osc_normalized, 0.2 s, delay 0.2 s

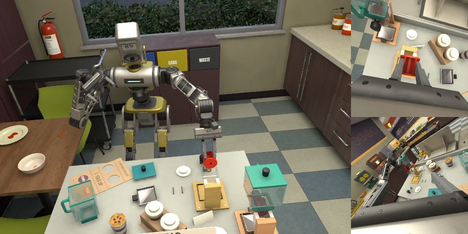R 378 -86 413, 66 74 -16, 62 -65 -44, 110. L 669 429 257, 49 7 -87, 13 -99 -1, 30. Base. Camera 1545 396 1043, -83 -10 -56, -7 100 -6

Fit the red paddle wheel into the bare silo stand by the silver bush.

[0.000, 0.000, 0.000, 0.000, 0.000, 0.000, -1.00, 0.001, -0.002, -0.004, 0.000, 0.000, 0.000, 0.57, 0.000, 0.000, 0.000]
